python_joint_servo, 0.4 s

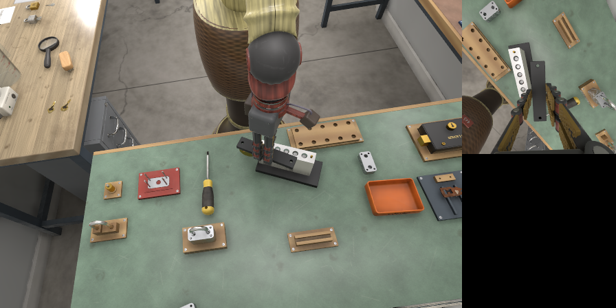R joints 5 18 24 100 -1 37 121, 572 -45 169, 0 -1 -100, 82 -57 1, 31. Torso joints 347. Base. Camera 902 -129 753, -50 0 -87, 15 98 -9
arm.servo_j([0.079, 0.311, 0.427, 1.740, -0.021, 0.654, 2.120])
arm.gripper.move(0.031)
torso.move(0.347)
base.move(0.000, 0.000, 0.000)

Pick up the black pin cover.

arm.servo_j([-0.018, 0.293, 0.462, 1.787, -0.008, 0.596, 2.086])
arm.gripper.move(0.023)
